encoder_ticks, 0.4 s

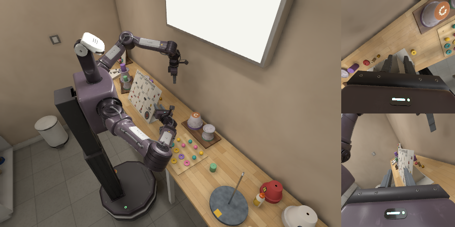R joints 83 74 -121 126 12 34 86, 374 -40 275, 8 100 -3, 90 -9 -42, 33. L joints 122 13 -127 69 -75 39 109, 593 133 306, 0 0 -100, -52 -86 0, 32. Torso joints 788. Base. Camera 57 -890 1034, 32 66 -68, 89 -46 -4
2998,2888,673,3485,2179,2438,3025,33,3440,2199,605,2829,1194,2495,3290,32,788,0,0,2048

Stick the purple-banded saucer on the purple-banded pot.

2998,2889,673,3485,2179,2440,3025,33,3440,2197,605,2828,1193,2495,3291,32,788,-27,121,2074
